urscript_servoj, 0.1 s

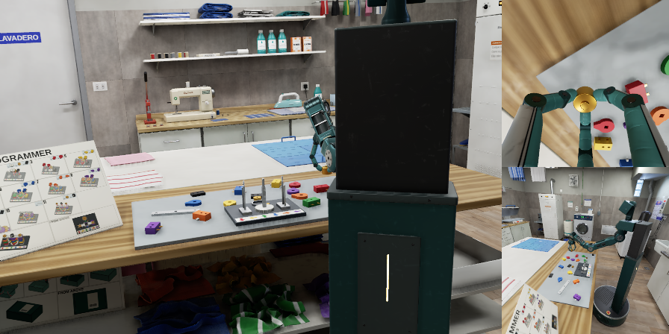R joints -31 53 74 -33 -100 -138, 593 244 70, 0 0 -100, -91 41 0, 30, tips 0 -24 151, 20 11 150, -20 12 151. Torso joints 552. Base. Camera -1010 -24 473, 92 32 -23, 32 -95 -5
servoj([-0.5477, 0.9307, 1.2895, -0.5699, -1.7436, -2.4071])
rq_move(204)
set_thumb([0.000, -0.024, 0.151])
set_index([0.020, 0.011, 0.150])
set_middle([-0.020, 0.012, 0.151])
set_torso([0.552])
set_base([0.000, 0.000, 0.0000])

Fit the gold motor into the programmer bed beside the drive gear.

servoj([-0.5477, 0.9016, 1.2800, -0.5663, -1.7108, -2.3857])
rq_move(229)
set_thumb([0.000, 0.000, 0.138])
set_index([-0.009, -0.006, 0.132])
set_middle([0.010, -0.006, 0.130])
set_torso([0.570])
set_base([0.000, 0.000, -0.0003])
